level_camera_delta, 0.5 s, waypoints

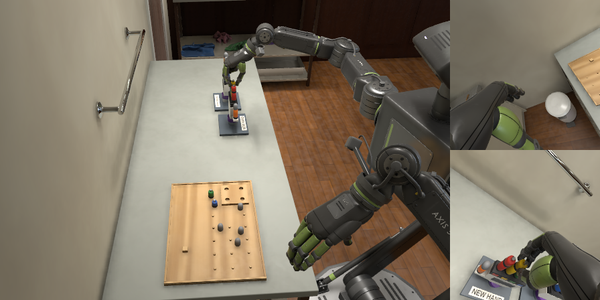R 26 737 1389, -4 100 0, -100 -4 4, 8, tips 15 36 124, 24 60 126, 5 56 124, -10 43 56, -22 42 51. L 176 613 488, 0 100 0, 96 0 28, 96, tips 15 12 123, 21 -106 124, 4 -106 125, -13 -107 122, -28 -104 102. Base. Camera 949, -1 61 79, 100 1 0

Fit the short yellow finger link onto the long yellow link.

R500503500500500497492t503527488i497484494m500491496r499500500l501499501 L498500502500500500500 B500500500
